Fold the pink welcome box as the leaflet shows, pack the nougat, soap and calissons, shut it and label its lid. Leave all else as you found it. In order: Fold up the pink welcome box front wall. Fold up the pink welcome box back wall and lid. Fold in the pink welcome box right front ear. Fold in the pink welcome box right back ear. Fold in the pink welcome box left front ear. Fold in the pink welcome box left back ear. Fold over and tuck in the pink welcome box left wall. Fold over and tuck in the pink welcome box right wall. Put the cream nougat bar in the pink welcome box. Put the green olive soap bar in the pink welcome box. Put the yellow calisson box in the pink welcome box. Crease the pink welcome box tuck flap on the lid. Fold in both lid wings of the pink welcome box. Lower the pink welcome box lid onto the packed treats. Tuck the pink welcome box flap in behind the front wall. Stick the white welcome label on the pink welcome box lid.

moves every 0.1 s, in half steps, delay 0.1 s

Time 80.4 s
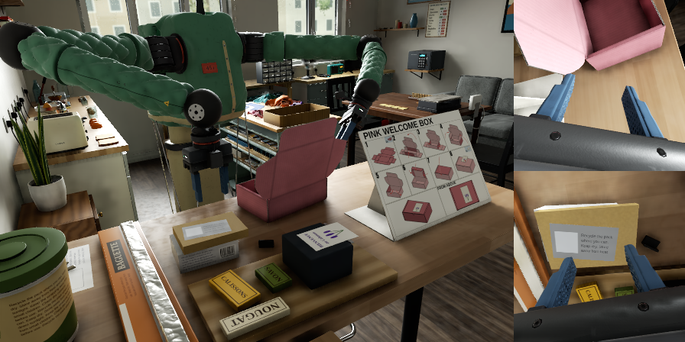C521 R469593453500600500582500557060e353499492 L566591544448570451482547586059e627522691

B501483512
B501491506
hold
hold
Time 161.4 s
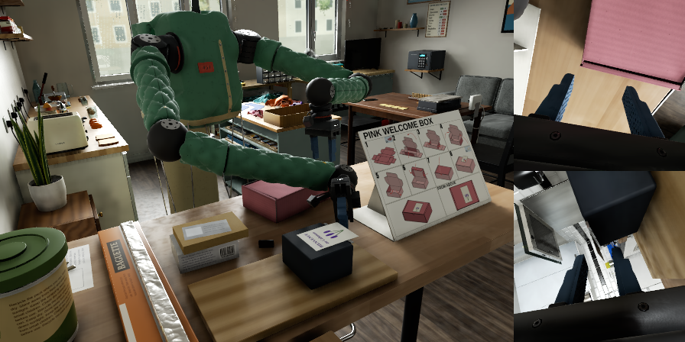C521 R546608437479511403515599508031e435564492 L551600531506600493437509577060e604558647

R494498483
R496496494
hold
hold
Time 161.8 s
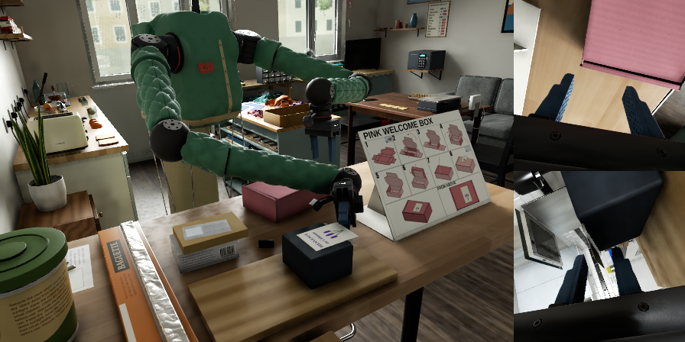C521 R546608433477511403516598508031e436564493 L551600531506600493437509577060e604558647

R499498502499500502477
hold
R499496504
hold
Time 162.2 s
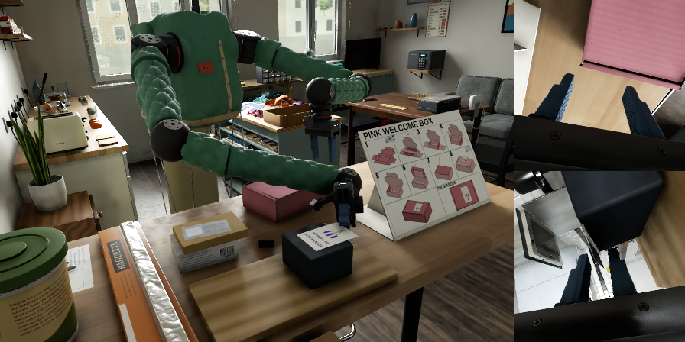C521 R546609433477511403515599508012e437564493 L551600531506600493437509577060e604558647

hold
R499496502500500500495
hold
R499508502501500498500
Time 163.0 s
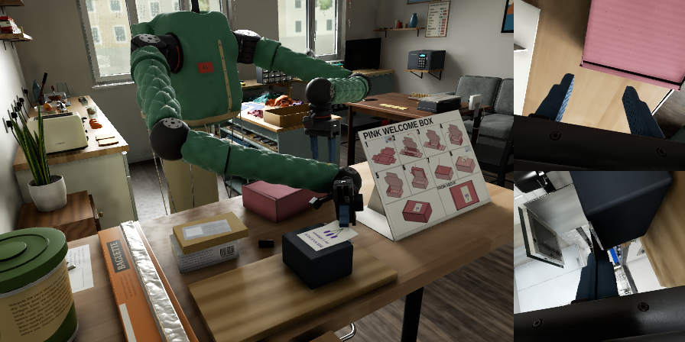C521 R546607433477510403514599507000e437564493 L551600531506600493437509577060e604558647

R515454510501490498500
R507446509501484498500 L500496506500500500500
R500444504501476498500e470470479
R499450504500470500500e461468478
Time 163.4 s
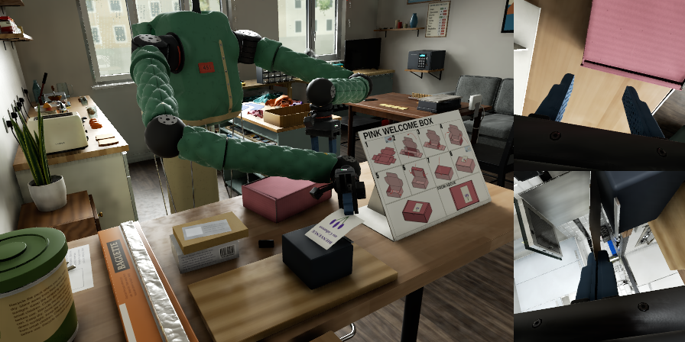C521 R549598434486511402515598509000e434561491 L551600531506600493437509577060e604558647

R497472501500480500500
R499490502498492499500
hold
hold
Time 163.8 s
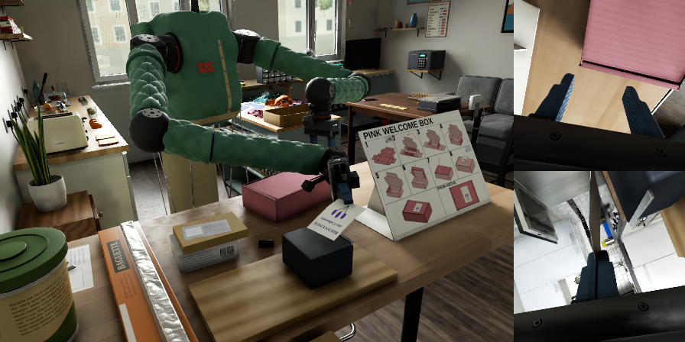C521 R548593434498511401514598510000e427555487 L551600531506600493437509577060e604558647

R493494512503486497500 L501496503
R481490527507470494500
R461486543509452493500
R451486558510438491500e360470478
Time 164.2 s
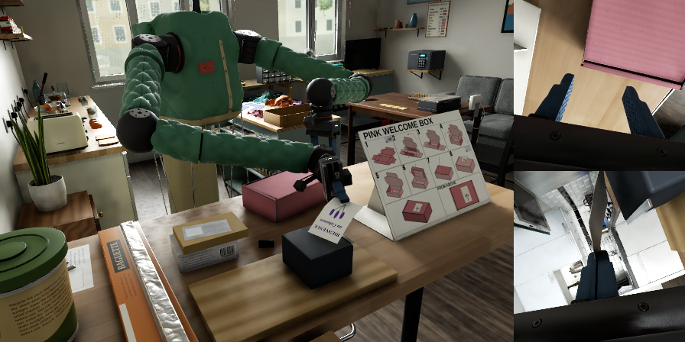C521 R546593438514514402514598516000e418554485 L551600531505600493437509577060e604558647

R442486574512430492500e344462485
R439486592513426494500e335460496
R440492607512428496500e348464508
R441492614510432497500e362466516
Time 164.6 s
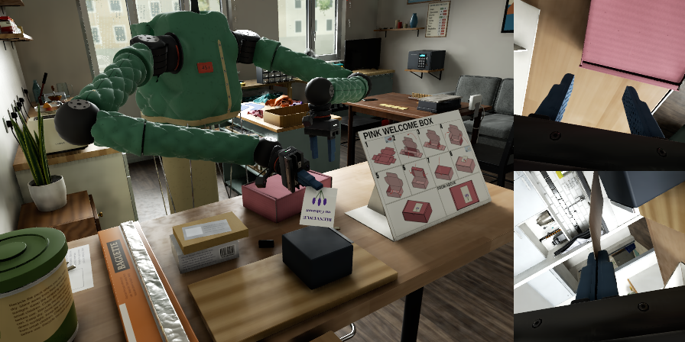C521 R533590455561520423507595531000e384546481 L550600531506600493437509577060e604558647

R447496615509438499500e389474520
R454498615510444502500e410476520
R461500618508448501500e430484519 L499498497
R465500619508450501500e448488518 L495498491
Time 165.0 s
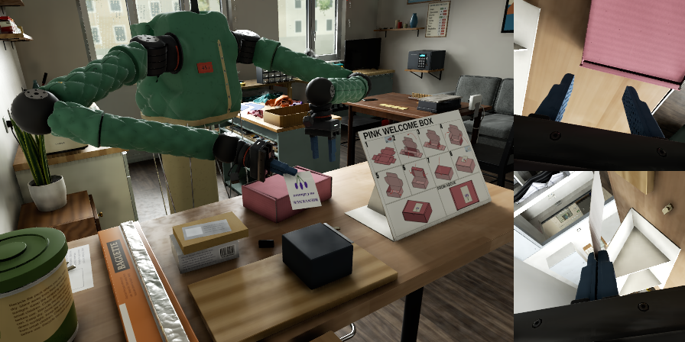C521 R522590479587525458492592537000e356539485 L551600531506600493437509577060e604558648

R469502619507454503500e460492514 L487496473
R476500620506456502500e475494509 L477492450
R480502613506462502500 L467490431
R483506601505470504500 L465490421
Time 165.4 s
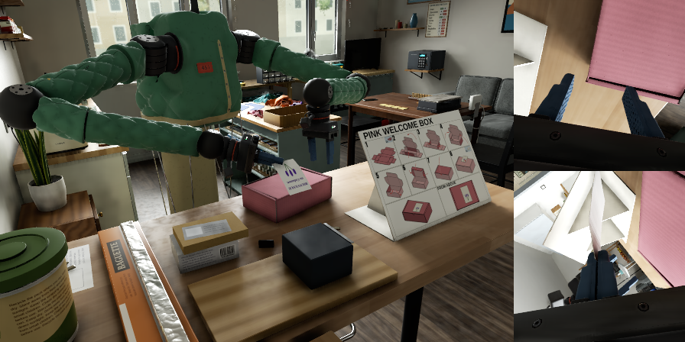C521 R515591505596527490478590537000e345536488 L547599522506600493437509577060e601558641

R489510582504478501500 L464488423
R494510564502486501500 L464488423
R496508542 L465488426
R499500519500496500500 L469490433
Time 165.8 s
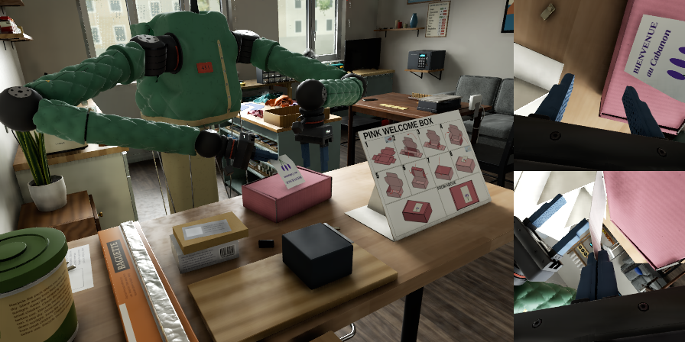C521 R512593520596529504472589536000e344537489 L539598504506600493437509577060e592556623

L476492452
L485492472
L496494490
L500496500500498500500
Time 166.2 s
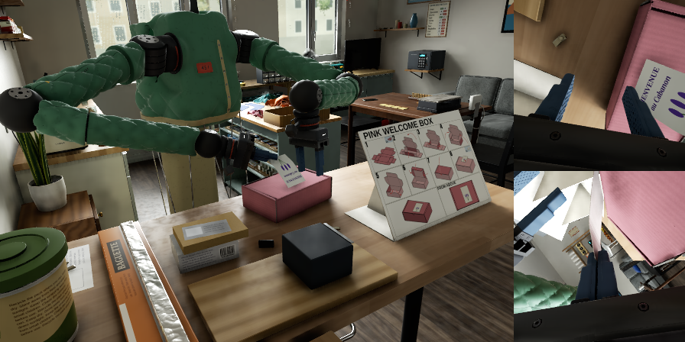C521 R512594521596529505471589535000e344537489 L535596494506600493437509577060e585553613

hold
hold
R499498502 L499498504
R499504504500502500500 L497504507
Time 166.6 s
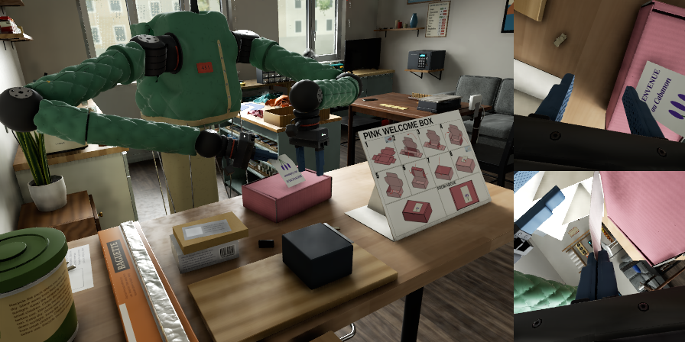C521 R512594521596529505471589535000e344537489 L535597494506600494437509577060e585553612

R496508505500504500500 L494510510
R494516509500504500500 L492516514
R491522511500504500500 L491518518
R490528515 L489520517
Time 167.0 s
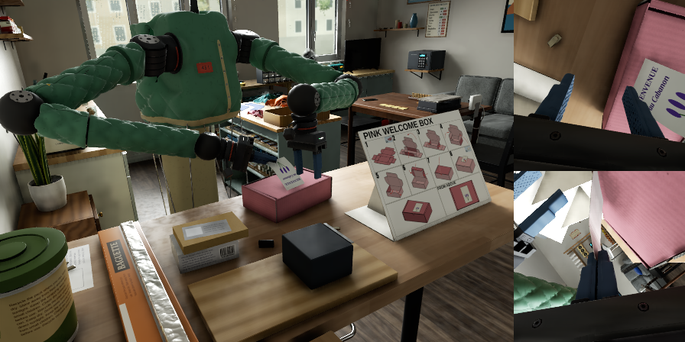C521 R511597522596529503472589536000e343540490 L533600495506600494437509577060e585555613

R489530517 L489520517
R490532515 L489522517
R491532511 L489522517
R496524509e506518502 L490522513
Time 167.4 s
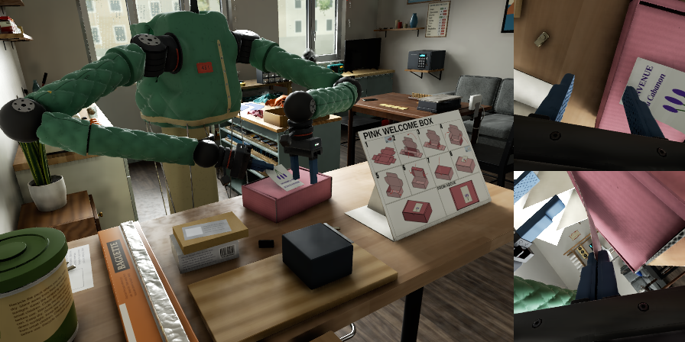C521 R509604524596529502472589536000e342545492 L531605498506600493437509577060e585558615

R497518507 L494522510
L497522507
R500500504498500499510 L498520506
R501494503498500499508 L499512504
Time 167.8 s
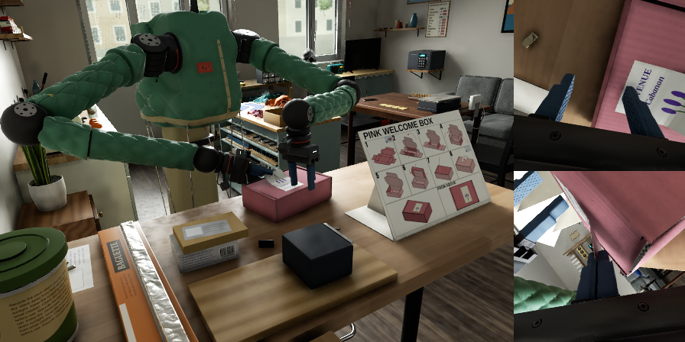C521 R508608525596529502473589536000e342548492 L530611500506600494437509577060e585561616

R501494503499500502514 L499506502
R494492504
R486488503500500500500
R470488505 L501502503
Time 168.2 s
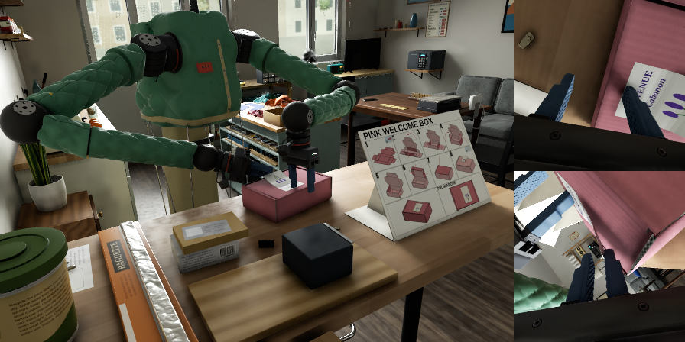C521 R507607525596529502472589536014e342547492 L530612500505600494437508577060e585561616

R461488512 L501502503498500499500e491514496
R471494536 Le491514496
R488506558
R503520557505498504500 L501502503
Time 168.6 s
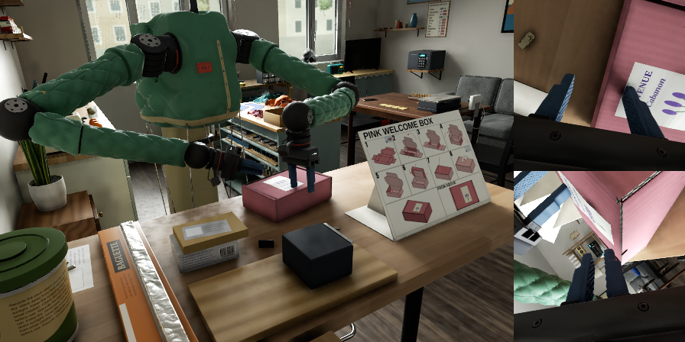C521 R500606530596529502472589536014e335545495 L530612500505600494437508577060e584563616

R507532542510498508500
R508540518513496510500 L500502504
R507544503515496510493 L497502507
R506528496510498508500 L488502519
